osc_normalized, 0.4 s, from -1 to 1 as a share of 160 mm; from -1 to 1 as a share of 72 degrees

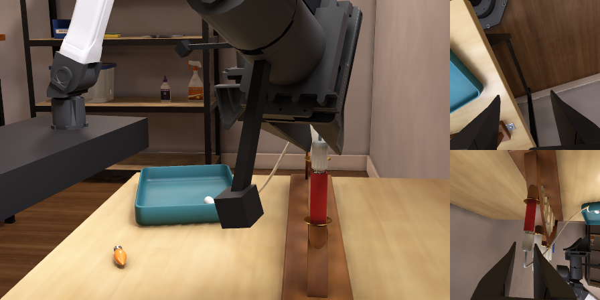R 609 -151 151, 24 83 -50, -96 26 -3, 27. L 392 299 87, 6 2 -100, 5 100 2, 75. Camera 675 -632 257, -30 93 -23, 95 30 -1

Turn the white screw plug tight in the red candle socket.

[-0.035, -0.001, -0.079, -0.001, 0.022, 0.003, 0.28, 0.000, 0.000, 0.000, 0.000, 0.000, 0.000, -1.00]
